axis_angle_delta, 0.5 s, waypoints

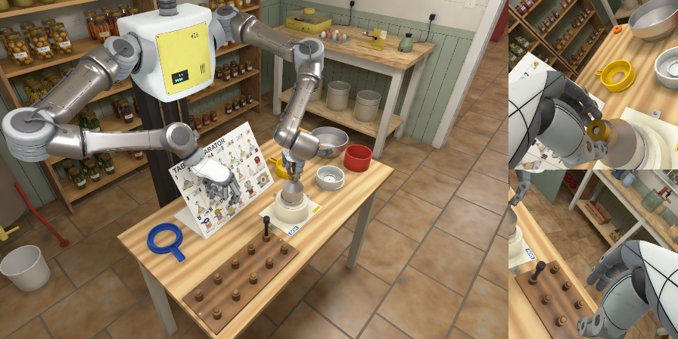R 546 -234 281, 0 0 -100, 90 43 1, 48, tips 13 19 134, 25 83 135, 7 83 135, -11 43 71. L 576 89 189, 0 0 -100, 85 -52 0, 30, tips 15 -27 134, 26 -73 135, 6 -73 135, -11 -47 60. Base. Camera 1123 -688 971, -54 56 -63, 72 69 -1

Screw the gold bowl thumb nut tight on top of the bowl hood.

right position: 0.0 0.1 0.0; rotation: -0.49 0.08 0.87 0.9; gripper: 4.8; thumb: 0.0 0.0 0.0; middle: 0.0 0.1 0.0; ring: 0.0 0.1 -0.1
left position: 0.0 0.0 -0.1; rotation: -0.02 0.00 1.00 10.7; gripper: 3.4; thumb: 0.0 0.1 0.0; index: -0.1 -0.1 0.0; middle: 0.1 -0.2 0.0; ring: 0.0 0.3 1.1
base: 0.0 0.0 0.0
